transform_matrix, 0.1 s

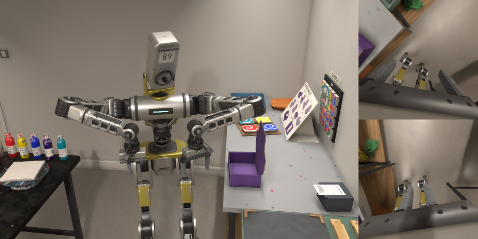R 350 -133 176, 0 0 -100, 0 -100 0, 26. L 351 136 174, -1 -1 -100, 38 -92 0, 110. Base. Camera 1576 -22 961, -91 7 -40, 9 100 -3
right matrix: 1.000 0.001 -0.002 0.350 0.001 -1.000 0.003 -0.133 -0.002 -0.003 -1.000 0.176; gripper: 0.026
left matrix: 0.923 0.384 -0.007 0.351 0.384 -0.923 -0.008 0.136 -0.009 0.004 -1.000 0.174; gripper: 0.110
base: 0.000 0.000 0.000

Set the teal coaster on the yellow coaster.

right matrix: 1.000 0.001 0.001 0.349 0.001 -1.000 0.003 -0.133 0.001 -0.003 -1.000 0.177
left matrix: 0.923 0.384 -0.004 0.350 0.384 -0.923 -0.008 0.136 -0.007 0.005 -1.000 0.174
base: -0.043 0.000 0.000
